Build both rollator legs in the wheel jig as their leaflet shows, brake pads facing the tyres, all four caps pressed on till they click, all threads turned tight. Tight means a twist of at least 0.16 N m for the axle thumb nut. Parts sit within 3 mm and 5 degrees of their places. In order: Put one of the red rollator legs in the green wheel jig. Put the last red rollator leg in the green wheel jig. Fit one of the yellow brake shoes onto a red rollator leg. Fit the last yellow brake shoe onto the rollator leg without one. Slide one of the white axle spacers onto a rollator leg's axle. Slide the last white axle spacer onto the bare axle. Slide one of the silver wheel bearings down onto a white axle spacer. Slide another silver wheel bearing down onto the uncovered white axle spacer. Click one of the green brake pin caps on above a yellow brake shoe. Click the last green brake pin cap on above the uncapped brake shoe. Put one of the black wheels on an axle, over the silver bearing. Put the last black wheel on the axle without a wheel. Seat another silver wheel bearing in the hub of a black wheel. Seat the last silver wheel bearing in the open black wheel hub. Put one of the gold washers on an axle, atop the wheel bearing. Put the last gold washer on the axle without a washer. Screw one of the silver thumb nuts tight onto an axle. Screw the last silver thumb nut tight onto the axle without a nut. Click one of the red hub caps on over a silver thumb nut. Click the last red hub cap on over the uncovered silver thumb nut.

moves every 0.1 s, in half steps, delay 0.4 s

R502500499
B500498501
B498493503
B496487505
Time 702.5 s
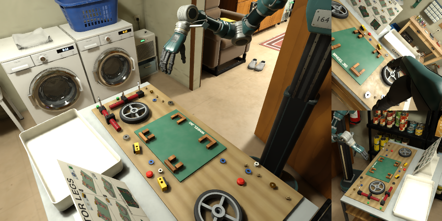C539 R508611469500600501435501424096t515488623i521606624m504606625r487607622l472604602e591595514

B495480508
B494473511
B492467514
R501498498 B491463515
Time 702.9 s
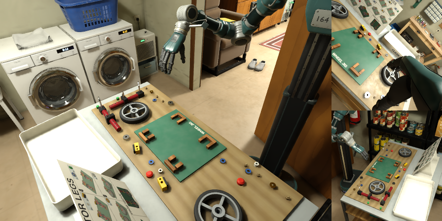C539 R507611469500600501436501423096t515488623i521606624m504606625r487607622l472604602e590595515

B490459516
B490456518
B489454519
B489453519
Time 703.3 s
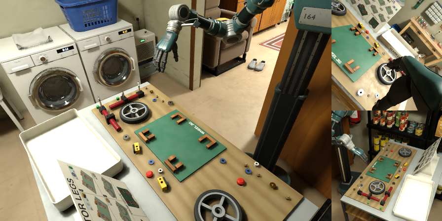C539 R498611475500600501439501421096t515488623i521606624m504606625r487607622l472604602e581595522

B489453519
B490453519
B490455519
R501500498 B490459517
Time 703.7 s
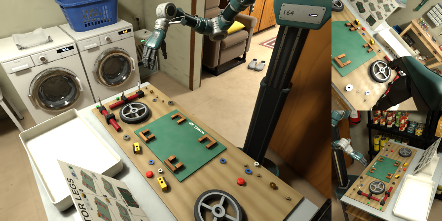C539 R485611482500600501443501418096t515488623i521606624m504606625r487607622l472604602e566595533

B491463515
B492467513
B493472512
B495479509
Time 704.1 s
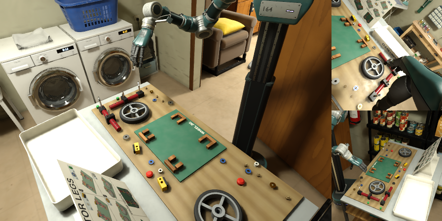C539 R473611489500600501447501415096t515488623i521606624m504606625r487607622l472604602e549595545

B496485506
B498492503
hold
hold
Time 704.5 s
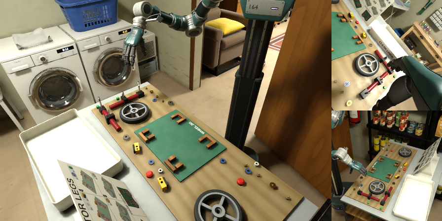C539 R461611494500600501451501413096t515488623i521606624m504606625r487607622l472604602e536595553

hold
Rr500499500
Ri501500500m501500500r500482501l500495503
Ri502500500r501452490l503467506
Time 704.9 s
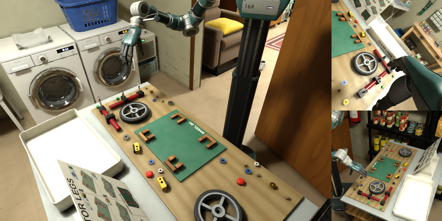C539 R459611495500600501452501412096t515488623i521606624m504606625r487607622l472604602e532595555

Rm502500500r502437461l507440489
Ri502500500r502454449l507441460
Rr502480458l502468454
Rr501497482l501494468
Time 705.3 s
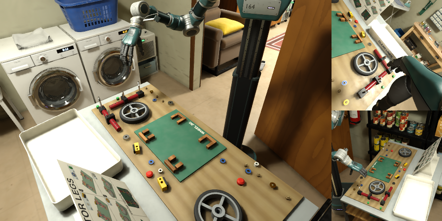C539 R459611494500600501452501412096t515488623i522605624m504606625r487596623l472602604e532595555

Rl501501491
Rr500501495l501500496
Rr500501496
R502498499r500500498
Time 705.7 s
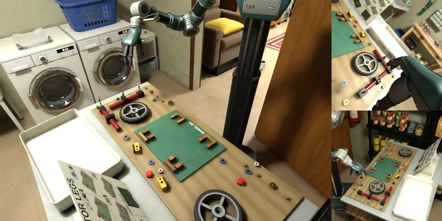C539 R459611494500600501452501412096t515488623i524605624m506606625r490540572l478538567e532595555

Rr500500499e492506500
Re490512501
Re488514501
Re486514502
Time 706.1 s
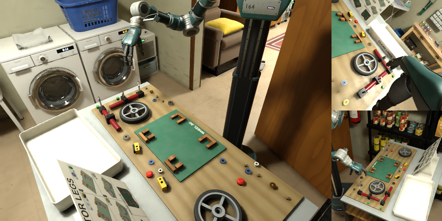C539 R459611495500600501452501412096t515488623i524605624m506606625r490540567l479539560e532595555

Re486516502
Re484520502
Re482522501
R502496499e480524502
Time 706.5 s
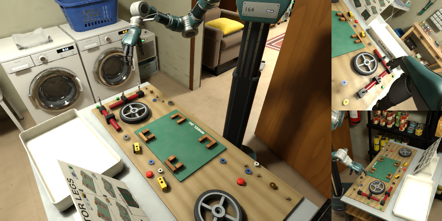C539 R459611495500600501452501412096t515488623i524605624m506606625r490540566l479539560e531597555

Re478524502
Re476526503
Re473526501
Re473526501
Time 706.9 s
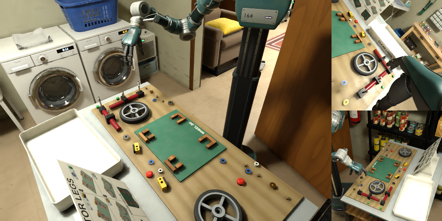C539 R459611495500600501452501412096t515488623i524605624m506606625r490540566l479539560e528601556

Re473526499
Re473526499
Re473526499
Re473524499
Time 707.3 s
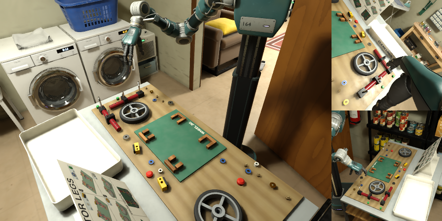C539 R459611495500600501452501412096t515488623i524605624m506606625r490540566l479539560e523607556

Re473524499
Re473522499
Re473522499
Re472522497
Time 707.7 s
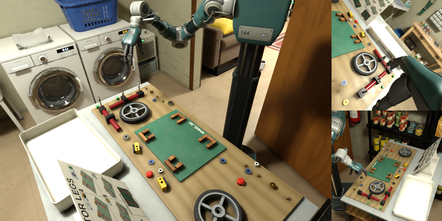C539 R459611495500600501452501413096t515488623i524605624m506606625r490540566l479539560e518613556

Re472522497
Re472520497
Re474520497
Re474518497
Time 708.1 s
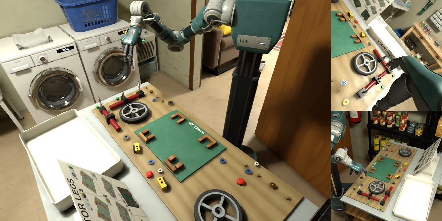C539 R459611494500600501452501413096t515488623i524605624m506606625r490540566l479539560e512618556

Re474518497
Re476518496
Re481514497
R504500499e485510498
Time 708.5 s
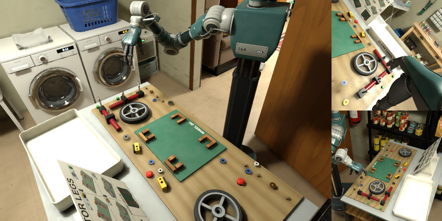C539 R459611494500600501452501413096t515488623i524605624m506606625r490540566l479539560e506622555

Re489510499
Re491508498
hold
Re496506499
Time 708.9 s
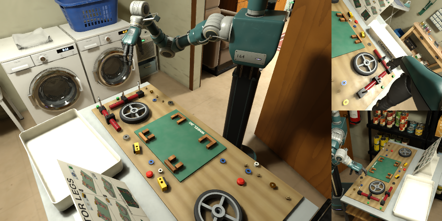C539 R459611494500600501452500413096t515488623i524605624m506606625r490540566l479539560e501625554

hold
hold
hold
hold
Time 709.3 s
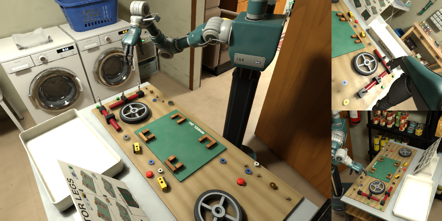C539 R459611494500600501452501413096t515488623i524605624m506606625r490540566l479539560e499627554

R485496490500504500500t500505501i500492501m500495500e494482508
R467494480500506500500t500510501i500486501m500489500e489466513
R451510468500512500500t500511501i500486501m500488500e488468510
R442532463500516500500t500513500i500489500m500488500e492482502
R442556463500522500500t500512500i500489500m500488500e501498502
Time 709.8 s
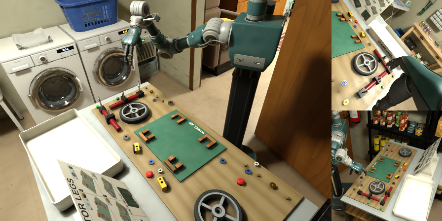C539 R459611494500600501452501413096t515488623i524605624m506606625r490540566l479539560e499627554

R449574467501526502500t500513500i500489500m500488500e507508504
R461588474499528502500t500514500i500489500m500488500e515528500
R472594481499528502500t500512500i500494500m500488500e520538498
R482598487498526501500t500509500i500495500m500495500e528538503
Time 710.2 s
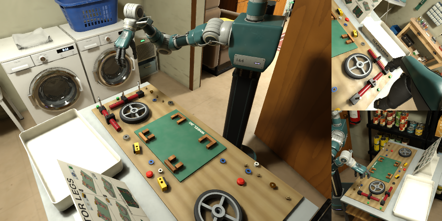C539 R449613488501600501445501417077t515500624i524590626m506594625r490540566l479539560e496621556

R488598489498522501500t500502500i500496500m500495500
R494590493501518502500t500498500i500499500m500499500
R499576496501514502500t500504499i500496499m500495499r500500499l500501499
R501558498t500501500i500499500m500498500r499500500
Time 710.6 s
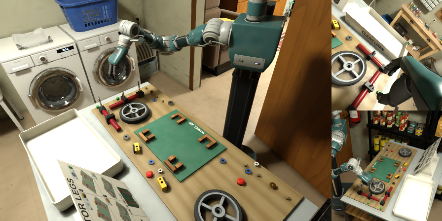C539 R441628483501600501431501427050t515514624i524578626m506581625r490540566l479539560e498625556

R502542499t500505499i500496499m500498499r500500499
R502522501t501510498i499495499m500495499r500500497l500500498
Rt500500501i500501500m500501500r501500500l500500501
Rt500497501r500500501
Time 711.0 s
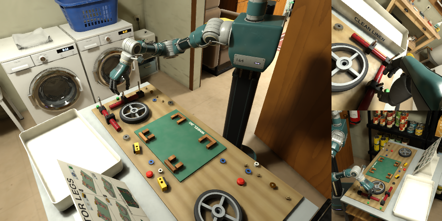C539 R438650481501600501421501439041t515518624i524574625m506574625r490540566l479539560e503631556

hold
hold
hold
R504498499
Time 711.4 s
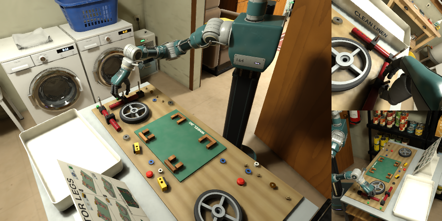C539 R438655481501600501420501440029t516526623i523569625m506570624r490540564l478539558e505633557

hold
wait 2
R504500501500502500500t500501500m500499500
Rt500508499i500497500m500497500r500500499l501500499
R504504501t500503500i500498500m500499500r500500501l501500500
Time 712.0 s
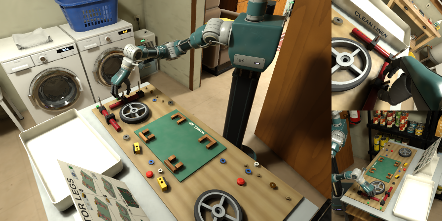C539 R438655481501600501420501440038t515520624i524573625m506574625r490540566l478539560e506633557

R504506501t500505500m500499500r500501500
R504508499t501512498i499494499m500494499r500500498l500500498
R502508499t500501500i500499500m500499500r500500499l500499500
R502510499t500496500m500499500r500500501
R502510499t499492501l500500501
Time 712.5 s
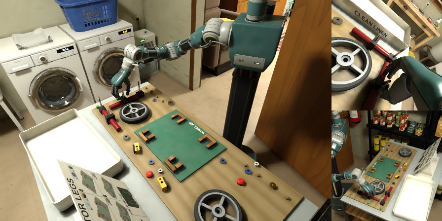C539 R438656481501600500420501441032t515525624i524571625m506572625r490540566l479539560e506633557

R502510499r500500501
R502508501
R502508501
R502510499
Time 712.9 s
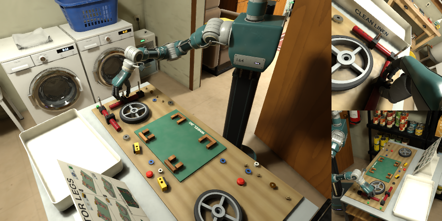C539 R438658481501600500420501441028t515526624i524570625m506570625r490540566l479539559e507634557

R502498499
hold
hold
hold
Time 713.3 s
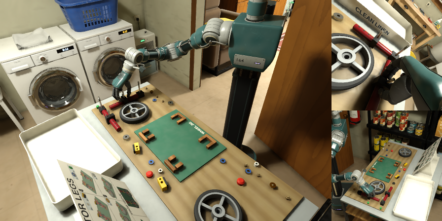C539 R438660481500600500420501441031t515524624i524570625m506570625r490540566l479539560e507635557

hold
hold
Rt500503500i500497500m500498500
Rt500505500i500496500m500496500
Ri500496500
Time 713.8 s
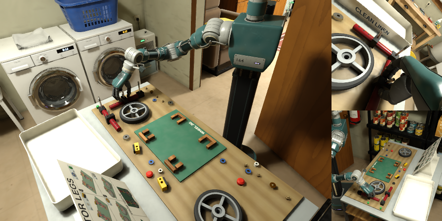C539 R438660481501600501420501441031t515524624i524570625m506570625r490540566l479539560e507635557

Rt500504500i500495500m500496500
Rt500504500i500496500m500496500
Rt500504500i500495500m500496500
Rt500504500i500495500m500496500
Rt500501500i500499500m501500500
Rt501511497i499495498m500496498r500500498l500500499
